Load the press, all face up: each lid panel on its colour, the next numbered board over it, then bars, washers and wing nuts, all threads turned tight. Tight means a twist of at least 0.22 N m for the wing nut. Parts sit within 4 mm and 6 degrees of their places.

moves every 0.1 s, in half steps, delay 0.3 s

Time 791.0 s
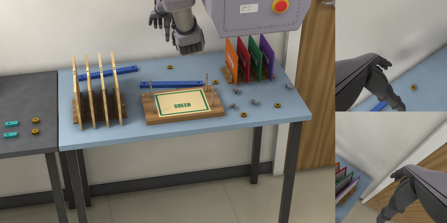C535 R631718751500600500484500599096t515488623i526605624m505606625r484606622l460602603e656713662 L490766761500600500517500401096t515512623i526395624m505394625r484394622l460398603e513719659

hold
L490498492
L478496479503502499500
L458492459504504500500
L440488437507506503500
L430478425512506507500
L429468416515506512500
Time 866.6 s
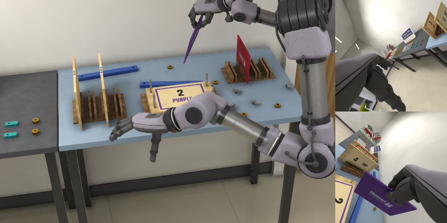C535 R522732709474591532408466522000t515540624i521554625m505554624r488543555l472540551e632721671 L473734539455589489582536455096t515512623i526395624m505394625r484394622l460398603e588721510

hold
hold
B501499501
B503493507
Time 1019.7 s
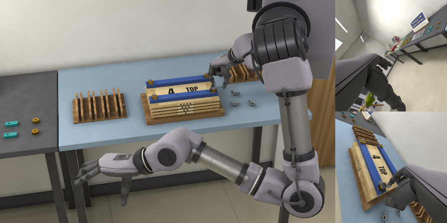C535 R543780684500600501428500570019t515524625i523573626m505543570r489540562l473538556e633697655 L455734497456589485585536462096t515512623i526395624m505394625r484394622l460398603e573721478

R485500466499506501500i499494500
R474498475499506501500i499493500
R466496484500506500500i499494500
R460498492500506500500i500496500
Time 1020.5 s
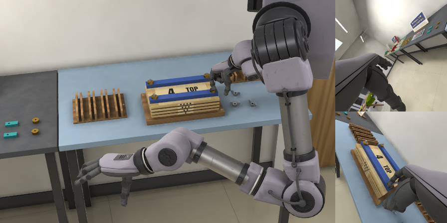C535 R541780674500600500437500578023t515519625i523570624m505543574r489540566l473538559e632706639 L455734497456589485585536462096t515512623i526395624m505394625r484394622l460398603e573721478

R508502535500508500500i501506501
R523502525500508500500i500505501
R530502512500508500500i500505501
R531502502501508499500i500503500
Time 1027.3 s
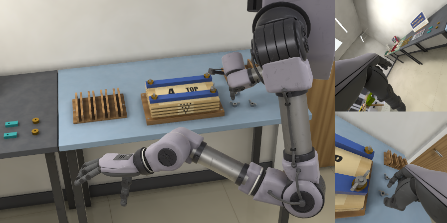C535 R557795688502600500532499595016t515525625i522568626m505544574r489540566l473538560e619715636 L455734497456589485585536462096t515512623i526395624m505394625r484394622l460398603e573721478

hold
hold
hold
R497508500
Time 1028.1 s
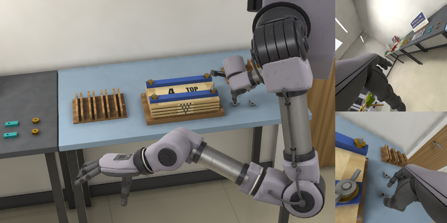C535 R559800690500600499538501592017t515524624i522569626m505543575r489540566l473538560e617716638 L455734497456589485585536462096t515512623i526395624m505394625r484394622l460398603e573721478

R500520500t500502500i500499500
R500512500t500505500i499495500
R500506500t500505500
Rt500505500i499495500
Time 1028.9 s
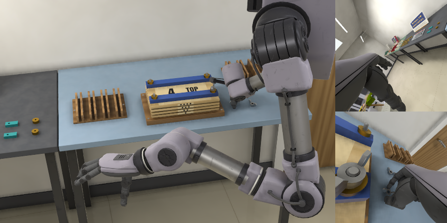C535 R558807690500600499538501592008t515530624i522563626m505543575r489540566l473538560e613718636 L455734497456589485585536462096t515512623i526395624m505394625r484394622l460398603e573721478

Rt501504498i500495498m500500499r500500499l500500499
R500496500t501507498i499493497m500500497r500500497l500500497
R500490500
R500478500m500500497r500500497
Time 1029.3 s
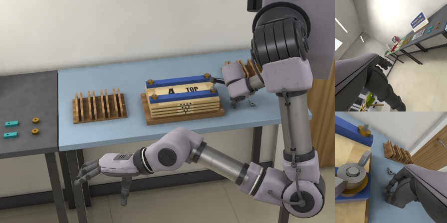C535 R558807690500600499538501592006t515531624i522560626m505543575r489540566l473538560e613718636 L455734497456589485585536462096t515512623i526395624m505394625r484394622l460398603e573721478

R500470500m500500497r500500497l500500498
R500470500m500500497r500500497l500500498
R500478500m500500497r500500497l500500498
R500488500m500500497r500500497l500500498
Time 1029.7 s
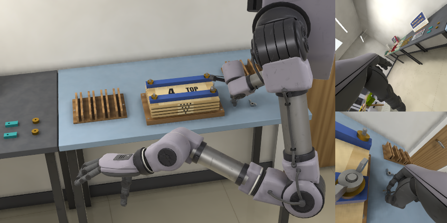C535 R558805690500600499538501592004t514532624i521559625m505544572r489540563l473538557e614718636 L455734497456589485585536462096t515512623i526395624m505394625r484394622l460398603e573721478

hold
Rm500500497r500501498l500501498
hold
R499498499
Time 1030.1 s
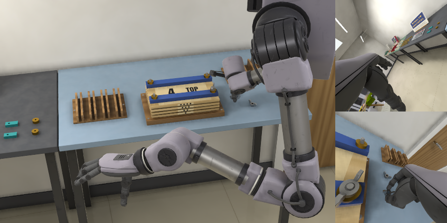C535 R558800690500600499538501592004t514532624i521559625m505544567r489540559l473538554e617716638 L455734497456589485585536462096t515512623i526395624m505394625r484394622l460398603e573721478

R497482492500496497500t502507498m500501499r500501499l500501499
R493460482500492494500
R485434466498488490500
R475416454497484486500
R458412451497480486500
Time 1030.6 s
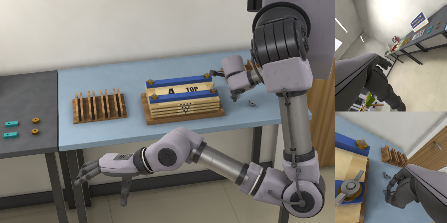C535 R558798689501600499537500593004t514532624i521559625m505544565r488541557l473539553e617716638 L455734497456589485585536462096t515512623i526395624m505394625r484394622l460398603e573721478

R440416453498478487500
R417432462498478490500
R399450469500478492500
R387470479503476494500
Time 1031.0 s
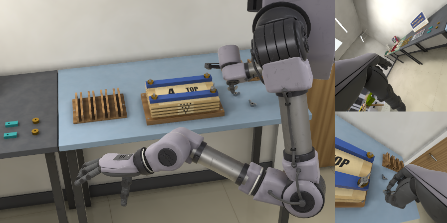C535 R553781680509600499526499597004t514533624i522559625m505545564r488542557l472539552e619716633 L455734497456589485585536462096t515512623i526395624m505394625r484394622l460398603e573721478

R382488486501476496500
R380498492503474497500
R378500496503472500500
R383500497500466506500
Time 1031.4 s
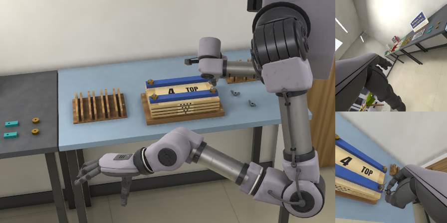C535 R533770674516599501509497600004t514533624i522559625m505545564r488542557l472539552e601725622 L455734497456588485585536462096t515512623i526395624m505394625r484394622l460398603e573721478

R384500502496458510500t503506499
R391508506490454516500
R398514510489452520500
R424518510489460517500
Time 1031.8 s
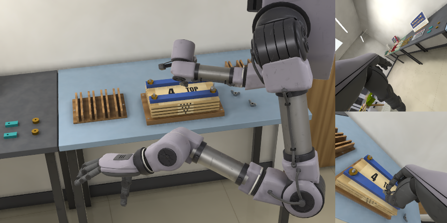C535 R506770672515599506486496599004t514533624i522559625m505545564r488542557l472539552e579728618 L455734497456588485585536462096t515512623i526395624m505394625r484394622l460398603e573721478

R449518506493470513500
R475512503496484507500
hold
hold
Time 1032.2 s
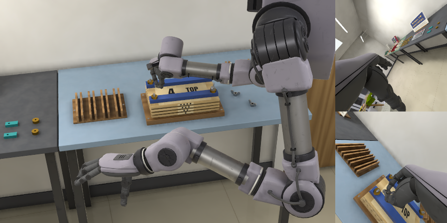C535 R484772674504600502455500589004t515533624i522559625m505545564r488542557l472539552e571727623 L455734497456589485585536462096t515512623i526395624m505394625r484394622l460398603e573721478

R503500500500500503500
hold
hold
R499510499
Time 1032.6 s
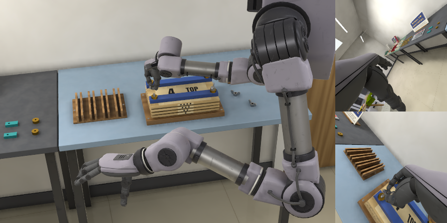C535 R480774674501600500449500586004t515533624i522559625m505545564r488542557l472539552e570727625 L455734497456589485585536462096t515512623i526395624m505394625r484394622l460398603e573721478

R500520497
R501524499
R501524501
R499518504
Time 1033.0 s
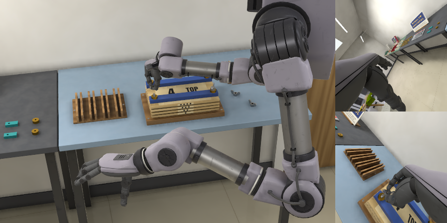C535 R481774674500600500449499586004t515533624i522559625m505545564r488542557l472539552e571727625 L455734497456589485585536462096t515512623i526395624m505394625r484394622l460398603e573721478

R499514504
R500512503
R500512500
Rt501506498
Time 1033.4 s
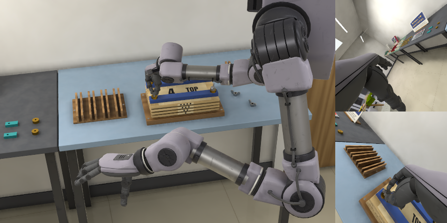C535 R481779674500600500449500586004t515533624i522559625m505545564r488542557l472539552e570727625 L455734497456589485585536462096t515512623i526395624m505394625r484394622l460398603e573721478

hold
hold
hold
R501500499t501503499i500497499
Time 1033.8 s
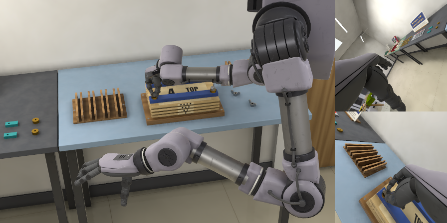C535 R481782674500600501449499586004t515532624i522559625m505545564r488542557l472539552e570727625 L455734497456589485585536462096t515512623i526395624m505394625r484394622l460398603e573721478

R503498497t500500501i500499500
R506498497499498499500t500499500i500501500
R508498497499496499500
R514498500500492500500t500498499i500500499
R521498501500490500500t500498500
R527498501500488500500t500495500i500502499
R533500498500484500500t500491501i500505499m500499505r500499504l500499503
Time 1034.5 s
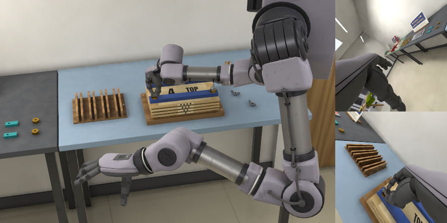C535 R481781674500600500448500585006t515532624i522562626m505545564r488542557l472539552e571727625 L455734497456589485585536462096t515512623i526395624m505394625r484394622l460398603e573721478

R535502490500480500500t500490501i501508499m500499507r500499505l500499505
R534502483500480500500i500506499m500499507r500499506l500498505
R521502476500480500500t500496500m500500505r500499505l500499504
R508500472499480499500m500500503r500499504
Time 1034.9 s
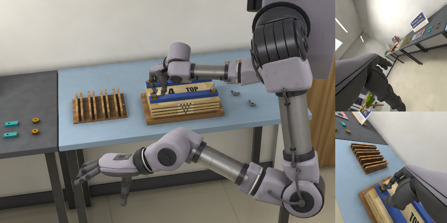C535 R485780674500600500441500581013t515529624i522568626m505545564r488542557l472539552e579727627 L455734497456589485585536462096t515512623i526395624m505394625r484394622l460398603e573721478

R493498473499480499500i499495500l500500502
R478498476499478501500i499494500m500500501
R470498485499478501500i499494500
R467500493500478500500
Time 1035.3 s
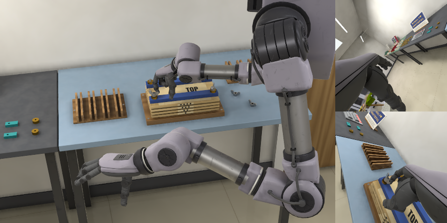C535 R491781670500600501428500569026t515520625i523579625m505543573r489540565l473537558e586727626 L455734497456589485585536462096t515512623i526395624m505394625r484394622l460398603e573721478

R465500508500480500500
R468500522500480500500
R481500534500478500500i500504501
R496500541500480500500
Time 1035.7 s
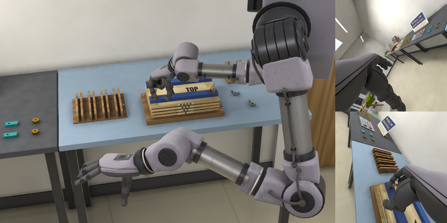C535 R486780667500600500418500557022t515520625i523570625m505543574r489540566l473537559e583727626 L455734497456589485585536462096t515512623i526395624m505394625r484394622l460398603e573721478

R512500539500480500500i500505501
R520502534500480500500
R527502526500480500500i500503500
R531502519500480500500
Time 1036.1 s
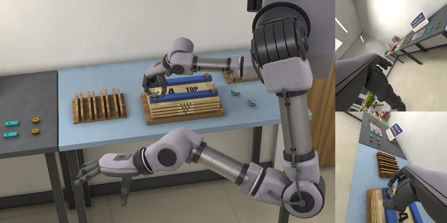C535 R482781672500600500410500543023t515520625i523571625m505543574r489540566l473537559e580726634 L455734497456589485585536462096t515512623i526395624m505394625r484394622l460398603e573721478

R535502507500480500500
R535502495500480500500i499496500
R522500483500480500500i499494499
R512500476499480499500i499492499
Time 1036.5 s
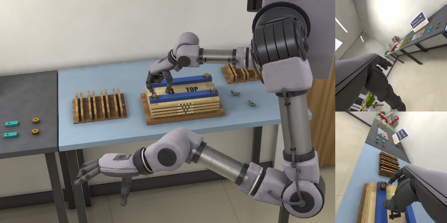C535 R487781678500600500404500529026t515520625i523578626m505543574r489540566l473537559e586723644 L455734497456589485585536462096t515512623i526395624m505394625r484394622l460398603e573721478

R500500469497478500500i499492499
R488500469499478499500
R477500472500478500500
R470500479499480501500i500502500
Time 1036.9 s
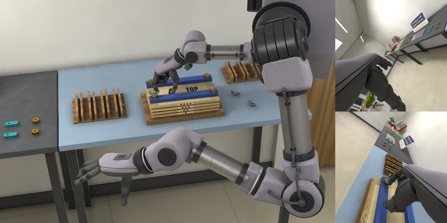C535 R491781676500600501401499514025t515519625i523576626m505543574r489540566l473537559e592722647 L455734498456589486585536462096t515512623i526395624m505394625r484394622l460398603e573721478

R465500496499480499500i500504501
R463500515499480499500i500505501
R472500532500480500500i500506501
R488502541500480500500i500505501
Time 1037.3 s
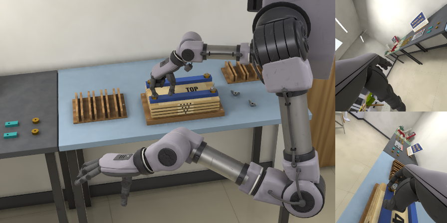C535 R487781670499600500400499498021t515519625i522568625m505543574r489540566l473537559e587723646 L455734497456589485585536462096t515512623i526395624m505394625r484394622l460398603e573721478

R501502540500480500500
R509502537500480500500i500502500
R517502534500480500500
R523500531500480500500
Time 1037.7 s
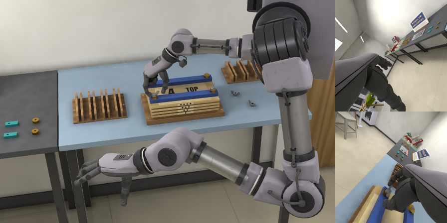C535 R482781674500600500401500484023t515520625i523572626m505543574r489540566l473537559e579721652 L455734497456589485585536462096t515512623i526395624m505394625r484394622l460398603e573721478

R529500517500480500500i499496500
R531502502501480499500i499494499
R525500485501480499500i499493499
R517500474499478499500i499492499
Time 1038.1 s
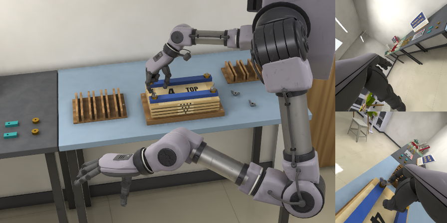C535 R484781682499600499406499467026t515520625i523579626m505543574r489540566l473537559e579716661 L455734497456589485585536462096t515512623i526395624m505394625r484394622l460398603e573721478

R508500469499478499500
R501502467499478499500
R488502466499480499500
R476502471500480500500
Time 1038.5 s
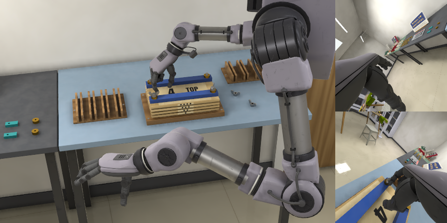C535 R488781681499600500412499453024t515519625i523574625m505543574r489540566l473537559e581715663 L455734497456589485585536462096t515512623i526395624m505394625r484394622l460398603e573721478

R464502485500478500500i500505501
R459504505500478500500i500506501
R464502523500480500500i500507501
R476500533500480500500
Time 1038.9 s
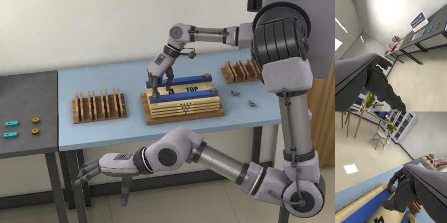C535 R486781674499600500420499440021t515519625i522568625m505543574r489540566l473537559e577716660 L455734497456589485585536462096t515512623i526395624m505394625r484394622l460398603e573721478

R485500536500480500500i500504500
R491500535501480499500i500502500
R502500535501482499500i500499500
R513500532501482499500i499496500
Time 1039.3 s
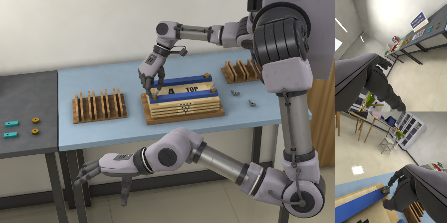C535 R480781678499600499431499427024t515520625i523575626m505543574r489540566l473537559e563715661 L455734497456589485585536462096t515512623i526395624m505394625r484394622l460398603e573721478

R523500522501480499500i499493500
R530500507501480499500i499491499
R531500494501480499500i499490499
R532502481500478497500i499490499
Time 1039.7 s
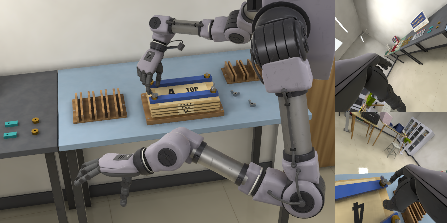C535 R479781684500600499443499418028t515519625i524581626m505543574r489540566l473537559e555711664 L455734497456589485585536462096t515512623i526395624m505394625r484394622l460398603e573721478

R528502471500478497500
R524504464499476496500
R514508460499476496500i500499499
R490508462499478499500i500507501
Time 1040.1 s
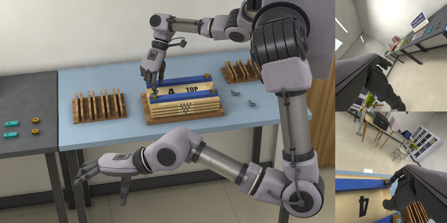C535 R482781684499600500454499411025t515519625i523575626m505543574r489540566l473537559e556711665 L455734497456589485585536462096t515512623i526395624m505394625r484394622l460398603e573721478

R467508479499478499500i501511502
R459508496500480500500i501514503
R469506500503488500500i501515503
Ri501513502
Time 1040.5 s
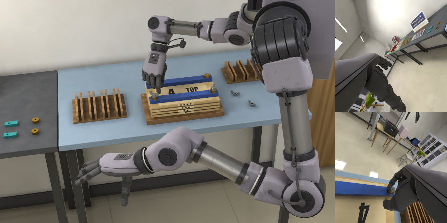C535 R484780677499600499470499405018t515519625i522561623m505543574r489540566l473537559e554712661 L455734498456589485585536462096t515512623i526395624m505394625r484394622l460398603e573721478

R486504497501502501500i501512502
Ri501512502
Ri501513502
R484506493i501513501
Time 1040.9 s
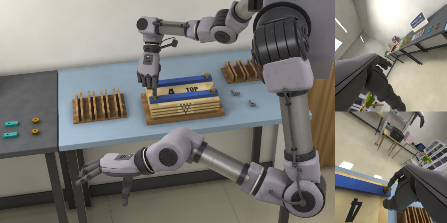C535 R480781678501600499481499402022t515520625i522569625m505543574r489540566l473537559e543708659 L456734498456589485585536462096t515512623i526395624m505394625r484394622l460398603e573721478

R486504492503500503500t500503500i500505501
R489498489503482503500t500506500i500498501
R491488489501464501500t500510500i499493501
R494484486501456501500t500505500i500497501
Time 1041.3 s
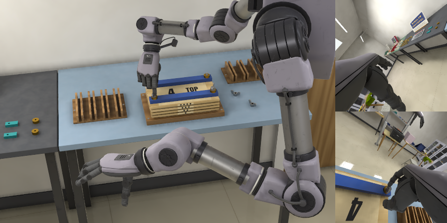C535 R480781678501600498481499402023t515519625i523571625m505543574r489540566l473537559e542708660 L456734498456589486585536462096t515512623i526395624m505394625r484394622l460398603e573721478

R497484486501456501500t500505500i499496500
R500490486501464499500i500496499
R498496487501474499500t501509498i499490497m500500499r500501499l500500499
R498500490501486499500t500501500i500499500m500500501r500500501l500501500
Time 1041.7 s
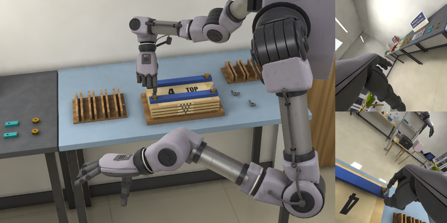C535 R479779676500600499501499400013t515527625i522565626m505543574r489540566l473537559e536706657 L455734497456589485585536462096t515512623i526395624m505394625r484394622l460398603e573721478

R500504494t500502499i500500501m500500501r500500501l500501500
R501510499t501505499i500496499m500500499r500500499l500500499
R500516500500500500500t500499500i500501500m500501500r500501500l500499500
R500520500r500500501
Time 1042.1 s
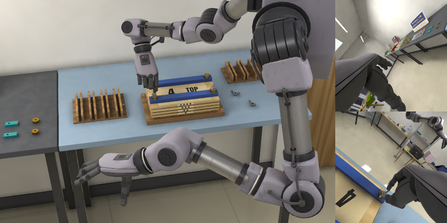C535 R479777673500600500525500403003t515533624i521558624m505543574r489540565l473537559e531704654 L455734497456589485585536462096t515512623i526395624m505394625r484394622l460398603e573721478

R500518500500506500500m500500501r500500501l500500501
R499512501500540500500i500502501
R499504504500578500500
R501502504500596500500
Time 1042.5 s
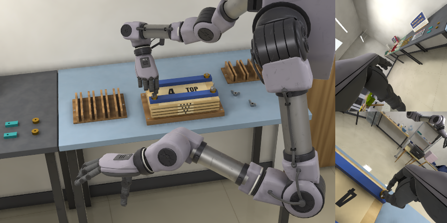C535 R479780673500600500525500403004t515533624i522560625m505544574r489540566l473537559e529703653 L455734497456589485585536462096t515512623i526395624m505394625r484394622l460398603e573721478

R500500503499600501500
R500500503500600503500i500498499
R500500503501600501500
R500500503500598503500t503501501i500498499
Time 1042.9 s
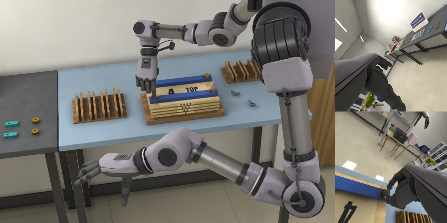C535 R479782674501600500487500401007t514531624i522563626m505544575r489540566l473538560e545711657 L455734497456589486585536462096t515512623i526395624m505394625r484394622l460398603e573721478

R500500503500600503500t503501500
R503500503500600503500t503506499i500494499m500500498r500500499l500500499
R501500501501600501500t503509498i499491498m500500497r500500497l500500497
R501500501501598501500t503508498m500500497
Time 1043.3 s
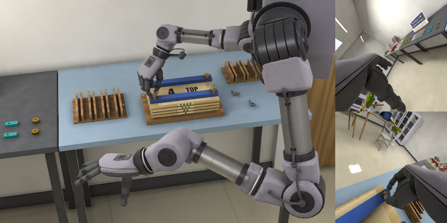C535 R479782674502600500424501436008t513530624i522563626m505544575r489540566l473538560e568718657 L455734497456589485585536462096t515512623i526395624m505394625r484394622l460398603e573721478

R503498500501600501500t503506499i499493498m500500497r500500497
R504500501503600500500t503505499i499495498m500500497r500500497l500500498
R503500500503600500500t504503500i500497499m500500497
R504498499501600499500r500501498l500501499
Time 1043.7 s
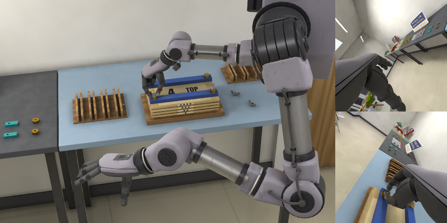C535 R480782675501600499400501505006t512531624i522561626m505544572r489540564l473538558e578724644 L455734497456589485585536462096t515512623i526395624m505394625r484394622l460398603e573721478

R504500499501598499500t504502500i500498500m500500501r500501500
R503500497503600497500t504501500r500500502l500500501
R503500497501602499500i500498499m500500502
R503500497501600499500m500500502r500499502l500500502
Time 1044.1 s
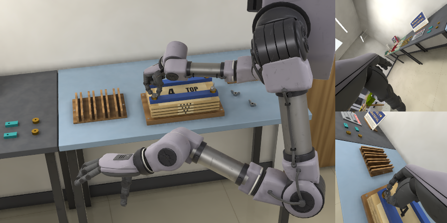C535 R480782674500600499429501571006t511532624i522562626m505544569r489540561l473538555e573727628 L455734497456589485585536462096t515512623i526395624m505394625r484394622l460398603e573721478

R501500496500598497500i500498499r500500502
R501500496500598497500t504501500m500500502
R501500496500600497500t504500500r500500501
R500498494499602499500l500499501
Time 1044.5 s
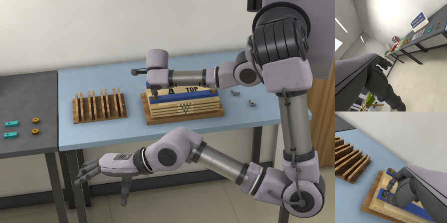C535 R481782674499600499506501600006t511532624i522563626m505544571r489540563l473538556e556725622 L455734497456589485585536462096t515512623i526395624m505394625r484394622l460398603e573721478

R501500496499594499500
R506500491500560497500
Rt515499502i500499500
R507500487
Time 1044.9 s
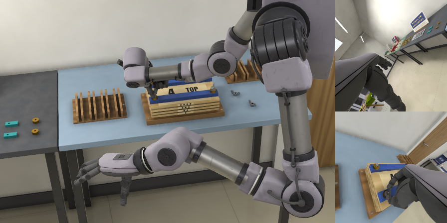C535 R480782674499600500571501570005t503533623i522563626m505544572r489540564l473538558e536717625 L455734497456588485585536462096t515512623i526395624m505394625r484394622l460398603e573721478

R507500487496508499500
Rr500500501
hold
R507500484499506499500t515499503m500500501
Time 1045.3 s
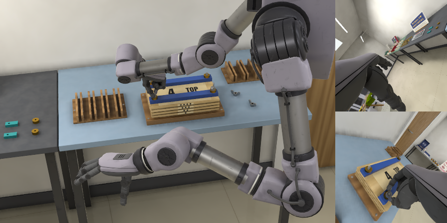C535 R480782675500600501585499552002t497534621i522559625m505544572r489540564l473537558e530712628 L455734498456589486585536462096t515512623i526395624m505394625r484394622l460398603e573721478

R505500486499492499500t515497503i500502500
R507500487497472500500t514495503i500504500m500500501l500500501
R508500489497448500500t513493503i500505500m500500501r500500501
R508498494499430499500t512493502i501505500
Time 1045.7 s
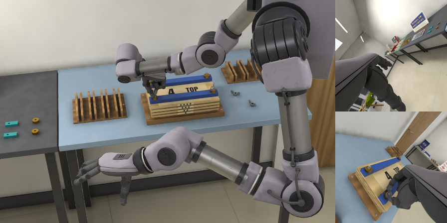C535 R480782675500600501585500553001t497535621i522559625m505544573r489540565l473537558e530712628 L455734498456589486585536462096t515512623i526395624m505394625r484394622l460398603e573721478

R511484500500436500500t511493502
R518468507501460501500t510495501
R543456522503490503500t510494501i500504500
R567452534504514504500t504496500i500504500
